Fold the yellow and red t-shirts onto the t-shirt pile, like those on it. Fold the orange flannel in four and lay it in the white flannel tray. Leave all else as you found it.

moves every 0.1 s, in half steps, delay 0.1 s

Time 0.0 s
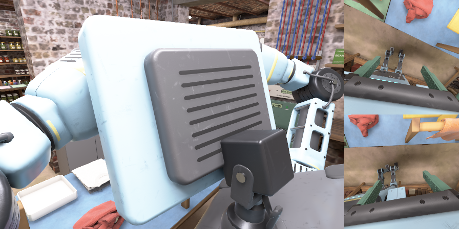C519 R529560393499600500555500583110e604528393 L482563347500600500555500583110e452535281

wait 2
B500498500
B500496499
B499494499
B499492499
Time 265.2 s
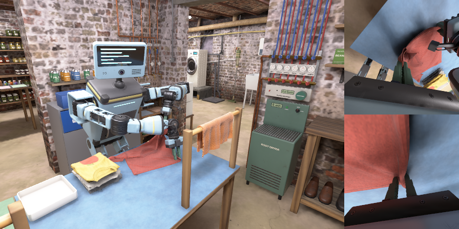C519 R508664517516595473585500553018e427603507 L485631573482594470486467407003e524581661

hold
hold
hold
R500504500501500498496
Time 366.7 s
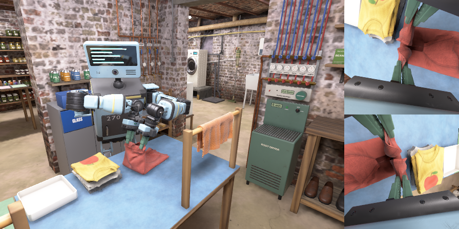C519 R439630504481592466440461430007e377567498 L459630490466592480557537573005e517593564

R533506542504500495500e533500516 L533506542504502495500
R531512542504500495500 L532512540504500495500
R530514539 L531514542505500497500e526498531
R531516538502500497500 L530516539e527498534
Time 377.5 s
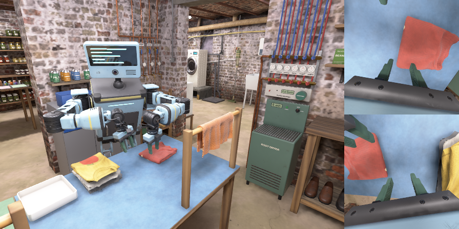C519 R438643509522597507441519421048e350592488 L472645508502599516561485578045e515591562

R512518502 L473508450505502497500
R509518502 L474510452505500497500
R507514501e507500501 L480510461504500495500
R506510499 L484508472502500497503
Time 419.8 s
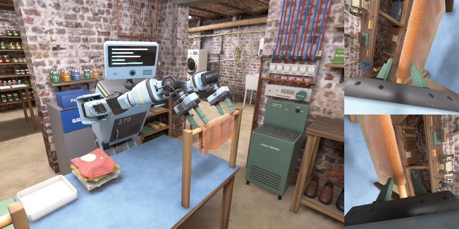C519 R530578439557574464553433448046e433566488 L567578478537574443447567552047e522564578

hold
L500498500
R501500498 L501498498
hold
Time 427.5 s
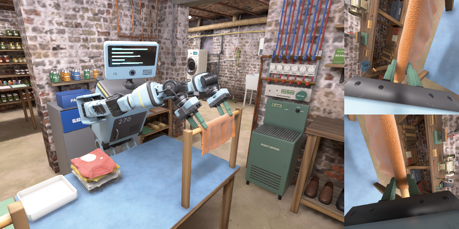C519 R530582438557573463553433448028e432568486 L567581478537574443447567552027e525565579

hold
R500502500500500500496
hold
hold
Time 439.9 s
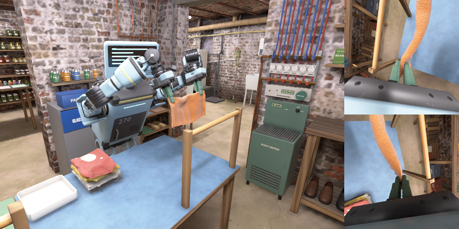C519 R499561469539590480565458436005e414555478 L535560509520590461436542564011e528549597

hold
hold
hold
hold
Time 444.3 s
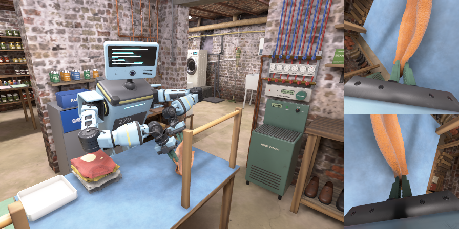C519 R504647482552585501584450478005e401606465 L517646536545586474416550522010e544583606

R457534512497500485500e438522492 L456534511497500485500e479520445
R457532512497500485500 L456534511497500485500e476518443
R456532511497500485500 L456532511496500486500
R454534512497500485500 L453534514497500488500
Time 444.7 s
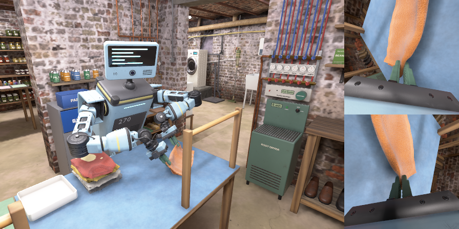C519 R493655485562578498576439480005e384614463 L506655539556578471424562520010e538590591

R457528512497500485500 L454530512497500488500e462518439
R464524510496500489500 L461524510499500489500e459504442
R475516506498500493500 L475514506499500492497e470504461
R486510504 L488510503e485504480
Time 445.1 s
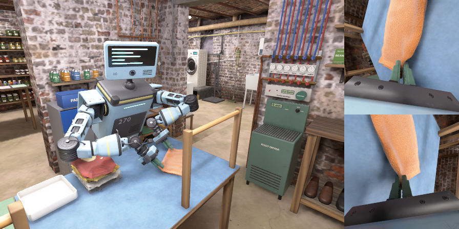C519 R485660487569572496571432482005e375617464 L498660541562572469429568519009e532592582

hold
hold
L500500500500500500497
hold
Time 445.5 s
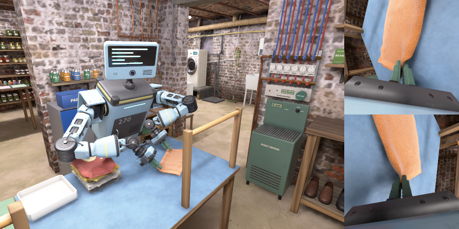C519 R484662487570572496570431482005e373618464 L496661542563571469430569519006e530592579

hold
hold
Re501488496 L500500500500500500497
Re506468489
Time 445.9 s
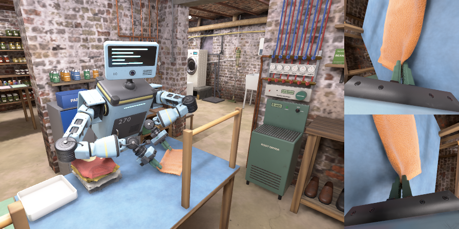C519 R484662488570572496570431482005e373618464 L496661542563571469431569519005e530592579

Re508456486
Re510454487
Re513452490
Re515452491
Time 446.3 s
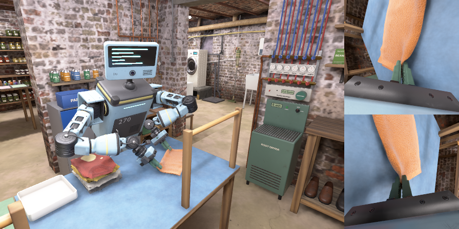C519 R484662487570571496570431482005e375610461 L496661542563571469431569519005e530593579

R498502499e515454494
Re517454495
Re518452496
Re521454499
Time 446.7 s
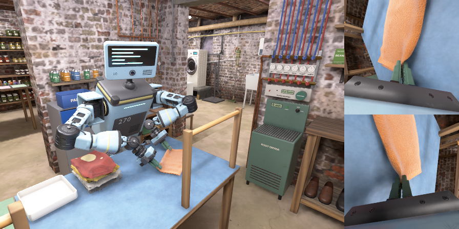C519 R484662487570571496570431482005e379597460 L496662542563571469431569519005e530593579

Re518454499
Re517462501
R500500500
hold
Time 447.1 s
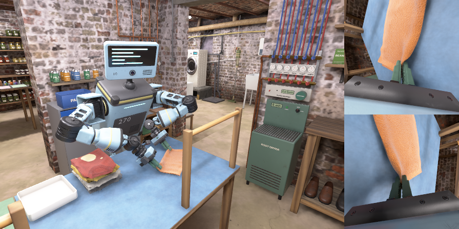C519 R484662487570571496570431482005e382589460 L496661542563571469431569519005e530592579

hold
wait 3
R498498499500500500510 L499498502500500500510e498488496
R497496500500500500517 L497496500500500500517e495484493
L497496500e498488496
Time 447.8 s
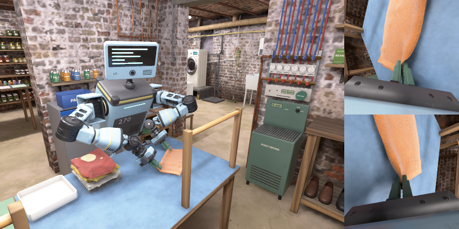C519 R484661487570571496570431482020e382589460 L496661542563571469431570519017e529591579

R499498502 L499498502
hold
R500498500
hold
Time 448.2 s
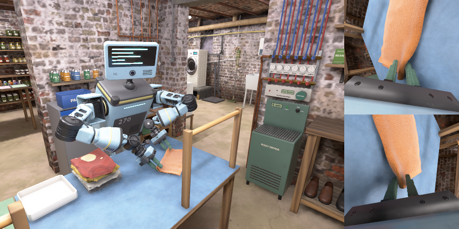C519 R483661487570571496570431482022e382589460 L496661542563571469431569519022e529590578

hold
R489498504 L489498501e490496490
R477496507500500503505 L475496506500500503505e482488481
R463490509502500507500 L463488509501500506500e480474477
R457482509503500510504 L459482511503500510503e479462478
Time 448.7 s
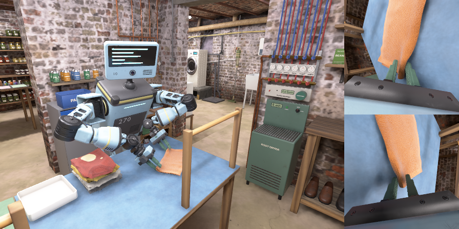C519 R481660488570572496570431482027e380588459 L493660542562572469430569519027e527589576

R465472508503500512500 L464472510503500515500e488450493
R475466506504500518504 L474466507505500519505e500448510
R489466501504500524500e520438511 L490464503505500522500e522458530
R501466498506500528504e527448511 L500464500507500526503e538466548
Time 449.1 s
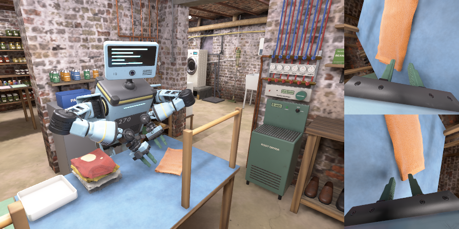C519 R473654490561580499578440480035e377576461 L485653545553580472422559521035e526577577

R511464496508500529500 L508462499509500527500
R514458496507500526503 L512458497507500526504
R515456497507500526500 L515456497507500526500
R515458497507502526504 L518458494506500525504
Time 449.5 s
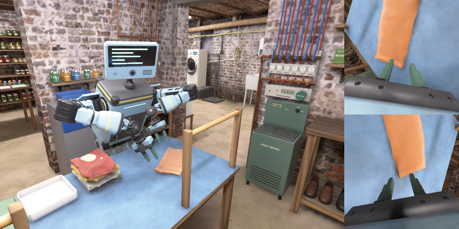C519 R475646489545589502587456478042e383568463 L487646544538589476413543523042e533573587

R514462498507504526500 L521462493507504523500
R513468500507508523500 L523466493508508522500
R513470503507516521500e539476518 L529470490508514519500
R515474504506520518504 L534472489508518516504
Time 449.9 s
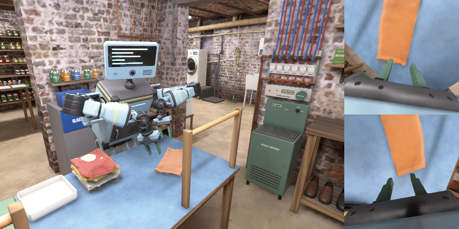C519 R478637489526596507593477471046e393561467 L492636543518597481407523529046e541572604

R515476507503520515500 L540476488507520513500
R513480506503520515500 L541480487508520512500
R512482507504520514500 L542484485507518511500
R514484508504518511504 L544486484507516511504e506504518
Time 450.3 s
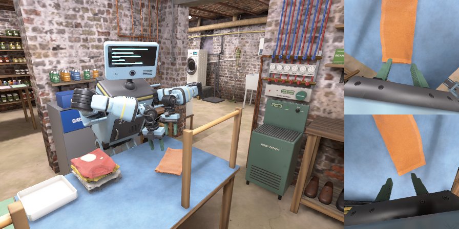C519 R481632490515599507589489456050e401558471 L500631540505599485411511544050e543573611

R514486508503516512500 L544488486508516509500e504504511
R511490509503514512500 L544488486507516508500e504506508
R509492507503512510500 L536492487505512507500e502506501
R508494506502508504500 L525494491502508504500e500502500
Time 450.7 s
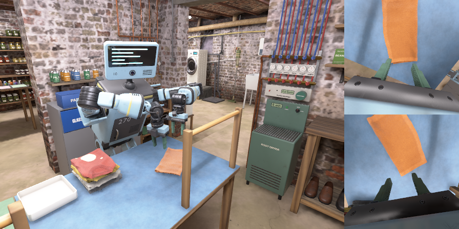C519 R484629492508599508585498447054e406557473 L509629537497599490416503554054e544574612

R503498502500504503500 L511498496
L504498498500502500500
hold
R500500500
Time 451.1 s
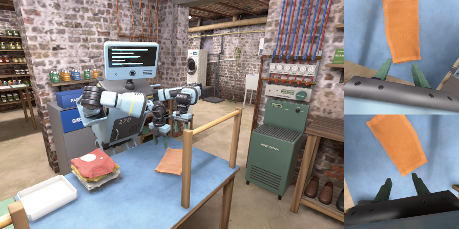C519 R485628493506599509582500443054e408556474 L512628536494599491418500557054e544575612

R499500502500502500500
R498500506501506498500 L502500494500506500500
R497502513501512498500 L503500487500512500500
R495504519500520500500e499484507 L506502479499520502500
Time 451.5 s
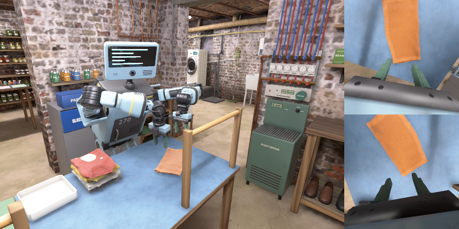C519 R485628494506599509581500442054e407556474 L512628535494599491419500559054e544575612

R494504523500526500500 L507506475499526502500
R495506526501528498500 L508508473499528502500
R495510526501528498500 L508510473500528500500
R496510525501528498500 L507510475500526500500
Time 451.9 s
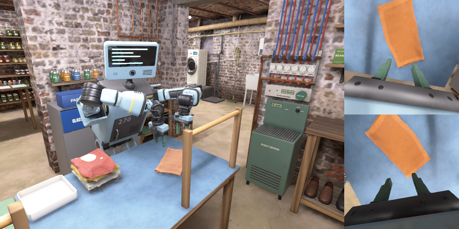C519 R483629499509599508567500426054e407553476 L514629529491599492433499574054e543577606

R499510524501528498500e505498504 L503512477499528502500
R500512523501528498500e504506498 L503512477497528500500
R501514521501528498497e507514495 L502514478497528500497
R504514518501528498500 L499514482499528502500
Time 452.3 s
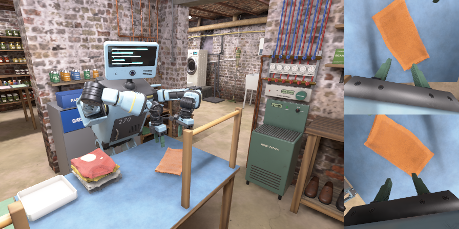C519 R483632505512599507550500413054e408553476 L515632524489599494451500587054e542580601

R504516518500528500500 L496514482499528502500
R506516518500528500500 L495516483500528500500
R508518516500528500500 L494520485500528500500
R507522513500528500500 L494522485498528499500
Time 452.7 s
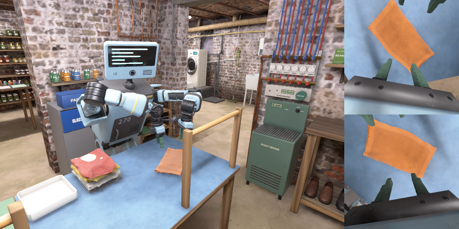C519 R484635509513599504530500405051e412553478 L514635520487599496471500596051e540583597

R508524516500528500500e521506509 L494526485498528499500
R508528516500528500500e520516503 L494528485500528500500
R508530516498528499500e523516506 L494530485500528500500
R509532515498528499500e526508513 L493532487500528500500
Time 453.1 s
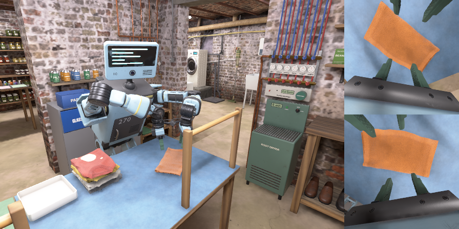C519 R486640512514599502511500401051e415554480 L513640517486599498489500599051e539586593

R509534515500528500500e528504517 L494534488500528500500
R509536515500528500500e529506518 L493538489500528500500
R510536513500528500500e529508518 L493538489500526500500
R507532511500524500500 L493532489500522500500
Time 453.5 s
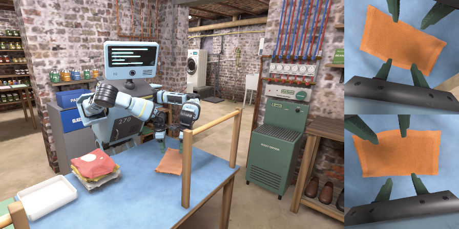C519 R488648515514599498490500401051e421556483 L511648515486599502511500599051e536590589

R505522507500516500500 L495522493498516499500
R502512504500508500500 L497512498
hold
R500500500 L500500500500500500500
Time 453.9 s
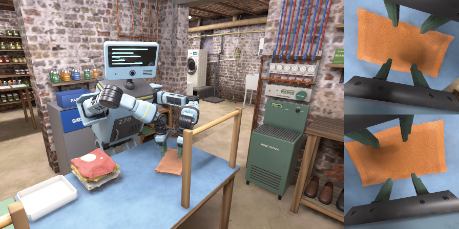C519 R489653517513599497476500403051e425558485 L510653513486599503523500597051e535593587

hold
hold
R500506500 L501506498e498496499
R500514500 L501514498
R500522500 L503522500
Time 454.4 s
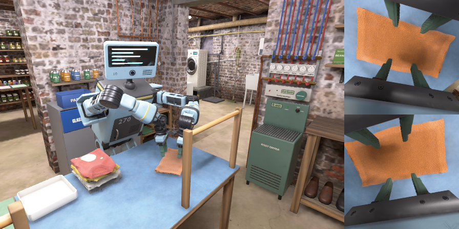C519 R489654517514599497477500403051e426558485 L510654513486599503523500597051e535593586

R500530500 L504530501
R500532500 L506532499
R500530500 L504530498
R500524500 L503524500
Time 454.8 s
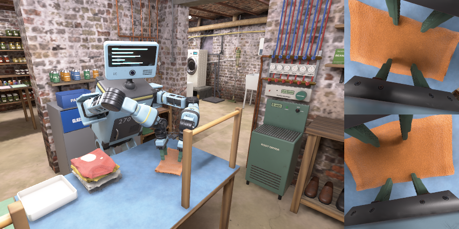C519 R489661517513599497477500403051e428561485 L511660513486599503523500597051e534596586

R500516500 L502518501
R500508500
L500504500
hold
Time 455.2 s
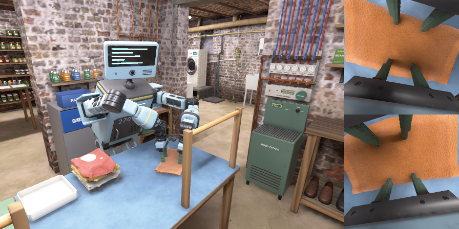C519 R489663517514599497477500403051e429564485 L511663513486599503523500597051e534598586

hold
R500504500
R500504500500500500494 L500504500500500500494
hold
R498504499
hold
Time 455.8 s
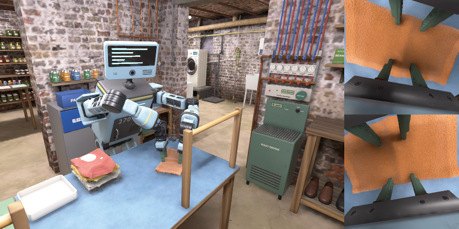C519 R489663517514599497477500403045e429564485 L511663513487599503523500597046e534598586

hold
R498504499500500500495 L500504500500500500494
hold
hold
R500504500500500503494 L500504500502500501495
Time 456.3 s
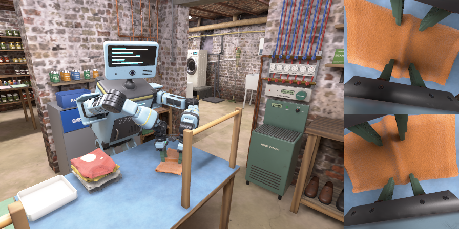C519 R489663517514599497477500403041e429564485 L511663513487599503523500597040e534598586

hold
R498504499500500500500 L500504500500500500500
hold
R498504499500500500495 L500504500500500500494
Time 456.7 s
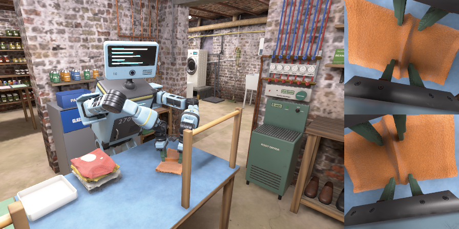C519 R489663517514599497477500403035e429564485 L511663513486599503523500597035e534598586

hold
hold
hold
R500504500499500502494 L500504500500500500495
hold
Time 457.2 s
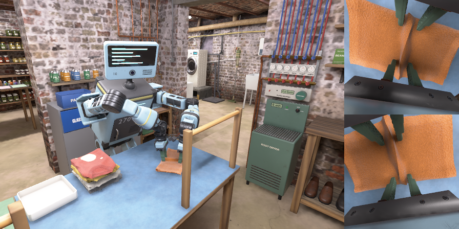C519 R489663517514599497477500403026e429564485 L511663513487599503523500597026e534598586

hold
hold
R498504499502500501494 L500504500500500500494
Re502496504
hold
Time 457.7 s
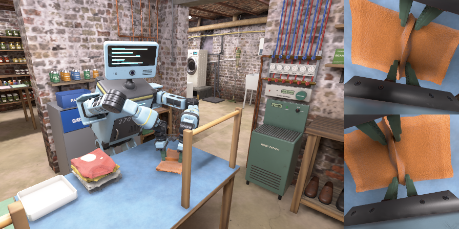C519 R489663517514599497477500403020e429563485 L511663513487599503523500597020e534598586

hold
hold
R500504500500500500494 L502504501500500500494
hold
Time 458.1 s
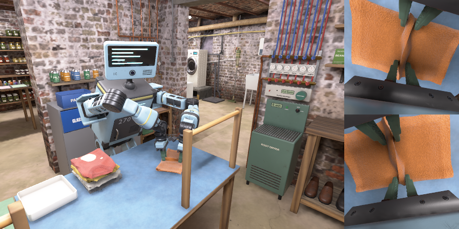C519 R489663517514599497477500403020e429563486 L511663513487599503523500597020e534598586

L501504498500500500492
hold
R500504500500500500492
R499504502500500500492
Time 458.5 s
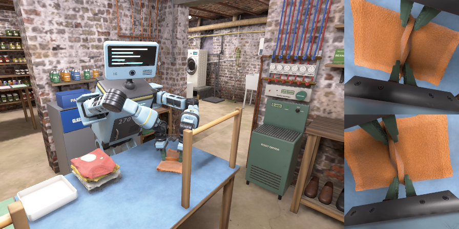C519 R489663517514599497476500403014e429563486 L511663513487599503523500597011e534598586

R497504500
L502506501500500500509
L502506501500500500492
L502504501500500500494
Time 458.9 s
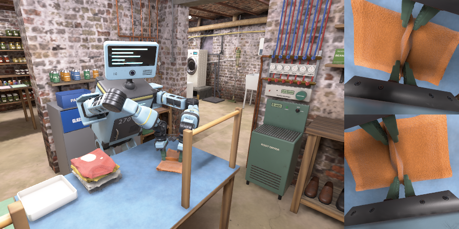C519 R489663517515599496477500403014e429563486 L511663513486599503524501597012e534598586

hold
R497504500500500503490
L503506500501500498495
hold
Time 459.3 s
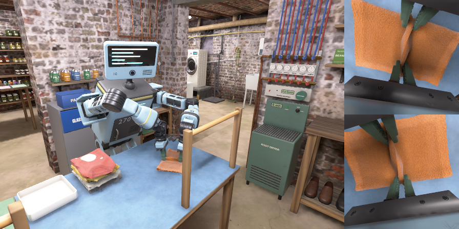C519 R489663517514599497476500403010e429563486 L511663513486599503524501597010e534598586

R497504500502500501495
R497504500502500501495
R497504500499500502495
hold
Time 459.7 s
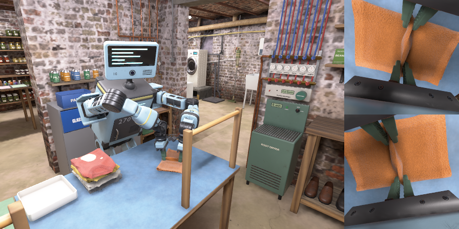C519 R489663517514599497476501403011e429563486 L511663513487599503524500597009e534598586

hold
hold
hold
R499492502 L503492500
R499478502 L503478500e502482501
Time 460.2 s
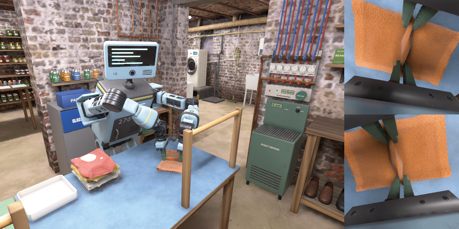C519 R489663517514599496476500403011e429562486 L511663513487599503524500597009e534598586

R497460500 L502458501500500500500e503472500
R497446500 L500444500e503468502
R500440500 L500438500
R500440500 L500438500
